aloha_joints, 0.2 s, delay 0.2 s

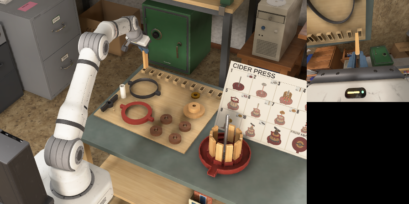R joints -14 51 62 -11 42 24, 833 163 150, 45 -2 -89, 5 100 0, 11. Torso joints 447. Base. Camera -603 -826 1303, 63 42 -65, 52 -85 -5
[-0.244, 0.896, 1.073, -0.199, 0.729, 0.411, 0.10, 0.447, 0.000, 0.000, 0.000]

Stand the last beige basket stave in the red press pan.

[-0.147, 0.722, 1.357, -0.258, 0.626, 0.511, 0.00, 0.447, 0.000, 0.000, 0.000]
